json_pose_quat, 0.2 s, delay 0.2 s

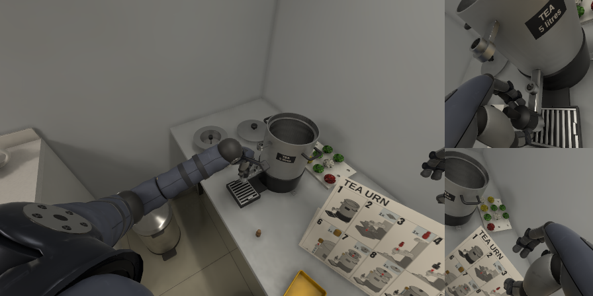R 501 -200 452, 0 0 -100, 98 18 0, 41, tips 15 19 124, 23 75 126, 6 74 126, -10 40 66, -22 39 60. L 572 203 158, 0 0 -100, -100 -2 0, 35, tips 15 -22 125, 23 -71 125, 6 -72 125, -10 -42 56, -22 -41 51. Base. Camera 120 40 762, 61 35 -71, 50 -87 0
{"right": {"position": [0.501, -0.200, 0.452], "rotation": [0.001, 0.640, 0.768, -0.001], "gripper": 0.041, "thumb": [0.015, 0.019, 0.124], "index": [0.023, 0.075, 0.126], "middle": [0.006, 0.074, 0.126], "ring": [-0.010, 0.040, 0.066], "little": [-0.022, 0.039, 0.060]}, "left": {"position": [0.572, 0.203, 0.158], "rotation": [0.002, 0.713, -0.701, 0.000], "gripper": 0.035, "thumb": [0.015, -0.022, 0.125], "index": [0.023, -0.071, 0.125], "middle": [0.006, -0.072, 0.125], "ring": [-0.010, -0.042, 0.056], "little": [-0.022, -0.041, 0.051]}, "base": [0.000, 0.000, 0.000]}

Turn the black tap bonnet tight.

{"right": {"little": [-0.021, 0.039, 0.060]}, "left": {"rotation": [0.002, 0.921, -0.389, -0.002], "gripper": 0.033, "thumb": [0.016, -0.023, 0.124], "middle": [0.006, -0.071, 0.125]}}
